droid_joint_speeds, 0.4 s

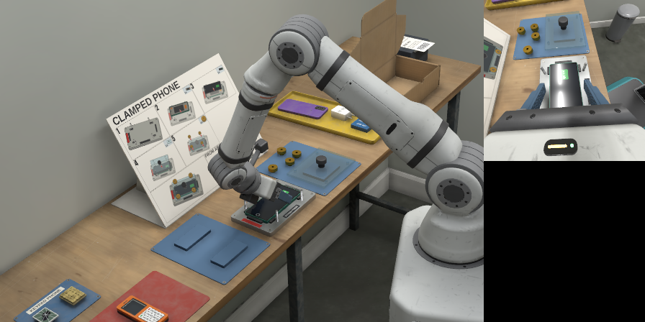R joints 9 48 108 -58 55 -29, 497 -227 47, -28 -65 -70, -92 39 1, 77. Torso joints 541. Base. Camera 68 1346 1175, 26 -81 -53, -96 -26 -7

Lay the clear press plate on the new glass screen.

[0.26, -0.27, 0.25, -0.34, -0.16, -0.13, 0.50, 0.000, 0.000, 0.000, 0.000]
